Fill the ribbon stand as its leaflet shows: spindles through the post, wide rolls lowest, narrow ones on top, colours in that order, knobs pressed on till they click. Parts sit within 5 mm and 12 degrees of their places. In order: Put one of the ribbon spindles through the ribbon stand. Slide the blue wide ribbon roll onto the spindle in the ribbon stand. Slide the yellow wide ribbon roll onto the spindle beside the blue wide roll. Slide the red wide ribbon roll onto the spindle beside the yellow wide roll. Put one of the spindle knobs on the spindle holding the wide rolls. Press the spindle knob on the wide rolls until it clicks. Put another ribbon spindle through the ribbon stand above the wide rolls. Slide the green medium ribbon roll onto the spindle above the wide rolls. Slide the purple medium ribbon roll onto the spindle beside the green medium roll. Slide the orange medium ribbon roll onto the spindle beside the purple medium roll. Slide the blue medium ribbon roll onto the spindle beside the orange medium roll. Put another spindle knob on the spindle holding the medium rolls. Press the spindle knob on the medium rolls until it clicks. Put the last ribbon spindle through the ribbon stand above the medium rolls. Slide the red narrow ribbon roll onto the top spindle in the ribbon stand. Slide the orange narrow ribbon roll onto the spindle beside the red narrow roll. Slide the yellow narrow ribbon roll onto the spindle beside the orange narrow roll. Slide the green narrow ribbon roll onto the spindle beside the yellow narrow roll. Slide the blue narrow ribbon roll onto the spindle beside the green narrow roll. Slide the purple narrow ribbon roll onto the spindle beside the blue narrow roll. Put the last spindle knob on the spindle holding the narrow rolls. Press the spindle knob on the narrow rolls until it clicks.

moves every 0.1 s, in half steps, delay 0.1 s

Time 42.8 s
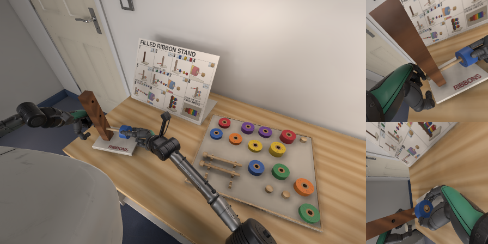C547 R443628366403500526518571568045t515517624i523576626m506577625r490543555l478542551e535625270 L406629368518598496475501403018t516476606i517429608m506457574r490460566l479461559e338577279

Li500501500
hold
hold
Rt500509499i500496499m500496499
Rt500501500i500499500m500499500
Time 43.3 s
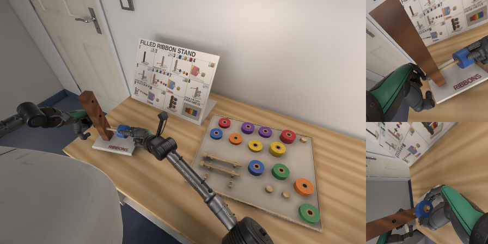C547 R441628367403500526518571568045t515517624i523576626m506577625r490543555l478542551e534625271 L406629368518598496475501403018t516476606i517430608m506457574r490460566l479461559e338578279

Rt500499500i500501500m500501500
Rt500499500i500502500m500502500
Rt500498500i500502500m500502500
Rt500498500i500503500m500503500 Li500500499
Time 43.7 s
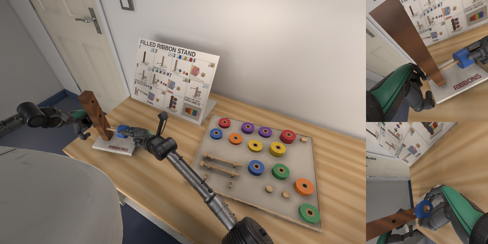C547 R441628367403500526518571568049t515514624i524578626m506579626r490543555l478542551e534625271 L406629368518598496475501403018t516476606i517430608m506457574r490460566l478461559e338578279

Rt500496500i500505500m500504500r500498504l500499503
Rr500499503 Li500499500
Rr500498506l501498506
Rr500499504
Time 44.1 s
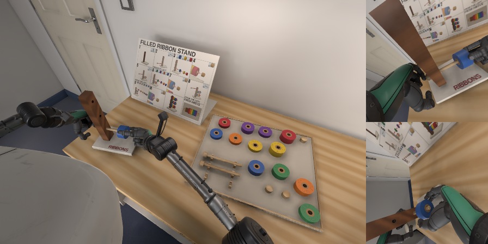C547 R441628367403500526518571568057t515511624i524583626m506583625r490541560l478540555e534625271 L406629368518598496475501403018t516476606i517429607m506457574r490460566l478461559e338577279

Rl500500503
Rr500500502l500500502
Rr500500502
Rr500500502
R510498496r500500502l501500501
R528498491500500498500
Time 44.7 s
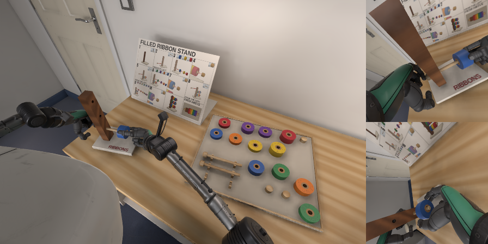C547 R441628367403500526518571568058t515510624i524583626m506583625r490541564l478539559e534625270 L406629368518598496475501403018t516476606i517429607m506457574r490460566l479461559e338577279

R555498487498500494500
R581498482496500490500
R599494481495500482500
R609490483491502474500e577462484
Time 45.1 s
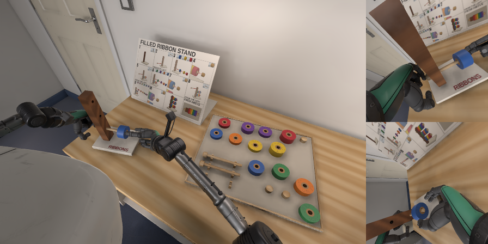C547 R454628364404505526522571566058t515510624i524583626m506583625r490541565l479539559e545623266 L406629368518598496475501403018t516476606i517429607m506457574r490460566l478461559e338578279

R611486485490502467500e575452490 Li499501501
R613486487488502465500e568448491
R613486487488502463500 Li500501500
R615484490488502463500
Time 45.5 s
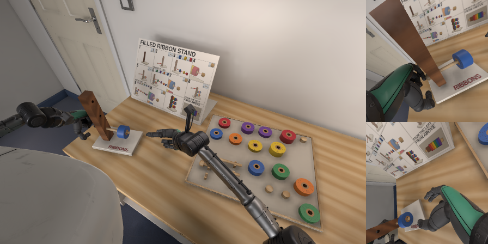C547 R476626361408528527539570560058t515510624i524583626m506583625r490541565l479539559e559614263 L406629368518598496475501403018t516476606i517430608m506457574r490460566l478461559e338578279

R613484489488502463500
R613484489488502463500
R613486487488502463500
R613486487488502461500e535450490
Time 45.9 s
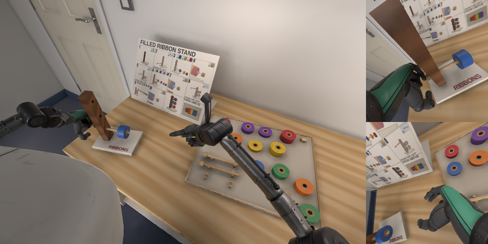C547 R499624358418552525556562554058t515510624i524583626m506583625r490541565l479539559e567605261 L406629368518598496475501403018t516476606i517430608m506457574r490460566l479461559e338578279

R613486489488502461500 Li500499500
R613486489488502463500
R611488489486502463500
R611486489488504463500
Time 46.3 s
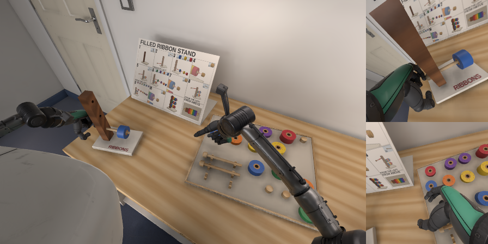C547 R522622355434573521571551548058t515510624i524583626m506583625r490541565l479539559e573596258 L406629368518598496475501403018t516476606i517429608m506457574r490460566l478461559e338578279

R611486489488504463500
R611488487488502463500
R611488489488502463500e512468493
R609488489488502463500e512468495
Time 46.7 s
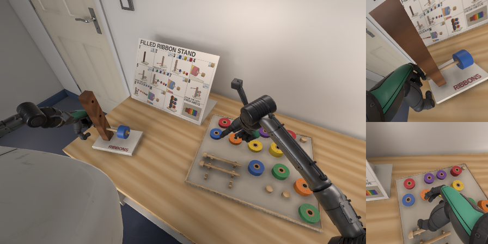C547 R542620353452586515582537544058t515510624i524583626m506583625r490541565l479539559e575592257 L406629368518598496475501403018t516476606i517429608m506457574r490460566l479461559e338578279

R609488489488504461500
R609490487488504461500 Li500501499
R605488489490504463500
R599494491490502467500
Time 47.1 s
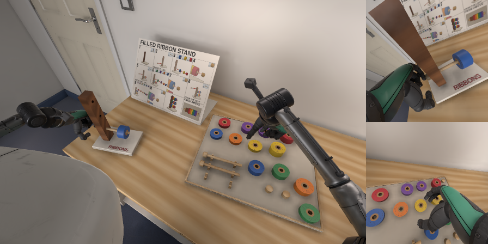C547 R568618350479597507590517539058t515510624i524583626m506583625r490541565l479539559e577586255 L406629368518598496475501403018t516476606i517430607m506457574r490460566l479461559e338578279

R582506492489502471500
R560526493491502476500
R536538496495502484500
R516538499498500490500 Li499500501
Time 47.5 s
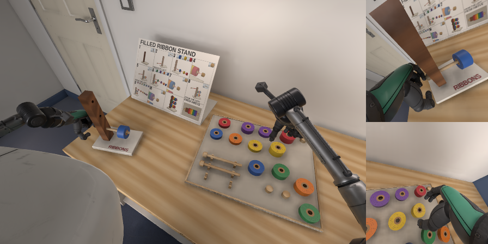C547 R583620348495600501593504538058t515510624i524583626m506583625r490541565l479539559e578586255 L406629368518598496475501403018t516476606i517430607m506457574r490460566l478461559e338578279

R506526500
R500512498500500498500
hold
hold
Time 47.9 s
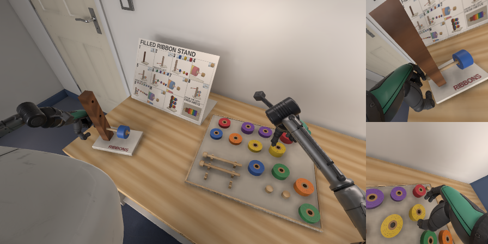C547 R586625348500600500593500537058t515510624i524583626m506583625r490541565l479539559e578587254 L406629368518598496475501403018t516476606i517430608m506457574r490460566l478461559e338578279

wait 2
R498518500
R498536498e500504496 Li500500499
R498548498
R500544498
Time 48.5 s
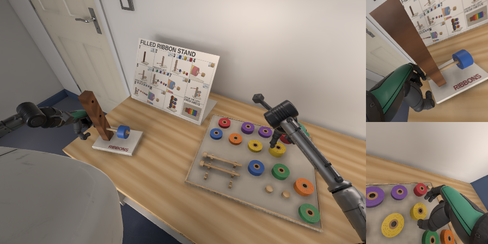C547 R585629348500600500593500537058t515510624i524583626m506583625r490541565l479539559e578588254 L406629368518598496475501403018t516476606i517430608m506457574r490460566l478461559e338578279

R498538498
R500526500
R500512500
hold
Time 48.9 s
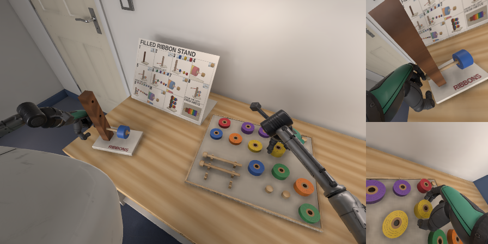C547 R585637347500600500593500537058t515510624i524583626m506583625r490541565l479539559e577590254 L406629368518598496475501403018t516476606i517430607m506457574r490460566l478461559e338577279

hold
Li499500501
R500500500
Rt500505500i500495500m500495500 Li500500501
hold
Rt500505500i500495500m500495500
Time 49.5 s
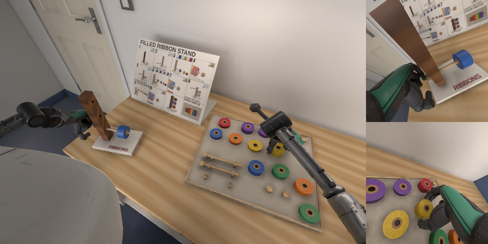C547 R585637347500600500593500537056t515511624i524582626m506582626r490541565l479539559e577590254 L406629368518598496475501403018t516476606i517429608m506457574r490460566l478461559e338577279

Rt500504500i500495500m500495500 Li500500499
Rt500499500
Rt500506499m500498499
Rt501514498i499496499m500496498r500500497l500500498
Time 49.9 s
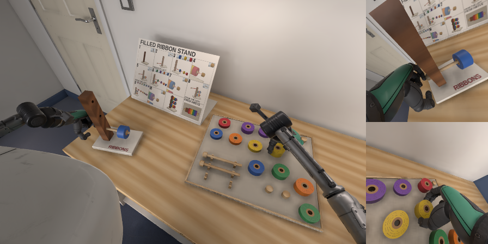C547 R585637347500600500593500537047t515514625i524576626m506577626r490541565l479539559e577590254 L406629368518598496475501403018t516476606i517429608m506457574r490460566l478461559e338577279

Rt501519497i499494499m500494498
R500486498i499493498m500493498r500500497l501500497
R500464498502500502500t501517497i499490498m500490498r500500497
R492438500504500508500l501500498
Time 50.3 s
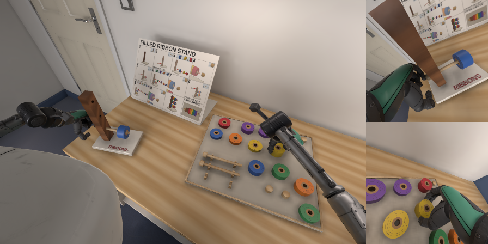C547 R585636347500600500593500537045t515517624i524576625m506577625r490541562l479539557e577589253 L406629368518598496475501403018t516476606i517429607m506457574r490460566l478461559e338577279

R476422501505498514500r500500497l500500498
R448430503507498522500
R416460504508498532500t501518497r500501497l500500498e500492504
R394488505510498539500e498502504 Li500500501
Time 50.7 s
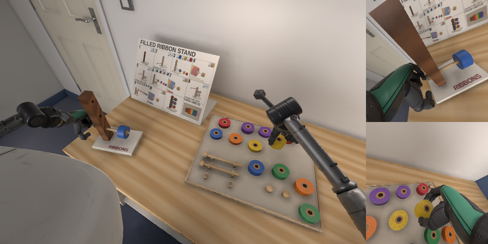C547 R580623348491600504592507538044t515517624i524575625m506576625r490541559l479539554e578587253 L406629368518598496475501403018t516476606i517429607m506457574r490460566l479461559e338577279

R388498507512496539500l500501498e498510502
R386498506512496541500r499501498e496516502
R386498506512496541500
R386498506512498541500
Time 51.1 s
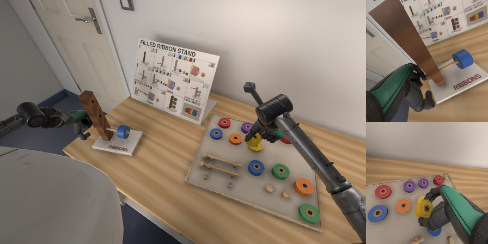C547 R557621349466593511587527541044t515517624i524575625m506576625r490542557l479540552e578588254 L406629368518598496475501403018t516476606i517429608m506457574r490460566l479461559e338578279

R386502504512496541500r500501499l500501499 Li500500499
R386500504514496541500
R386500506514496541500
R386500506512498541500e486526507
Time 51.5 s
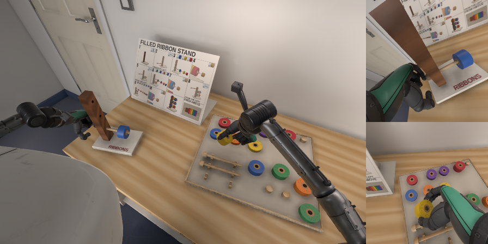C547 R530621351439577519574547547044t515517624i524575625m506576625r490543556l478541551e575595255 L406629368518598496475501403018t516476606i517429607m506457574r490460566l479461559e338578279

R386498506512498541500e484528509
R386500504514496539500e482534509
R386502506514496539500e475542511
R385504508512496541500e469544513
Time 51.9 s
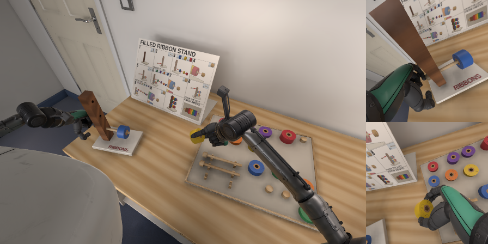C547 R509620353422559523561560552044t515517624i524575625m506576625r490543556l478541551e572600257 L406629368518598496475501403018t516476606i517429607m506457574r490460566l479461559e338578279

R383504510512496541500
R383510510514498539500
R385516514514498539500 Li500501500
R391524519512498537500
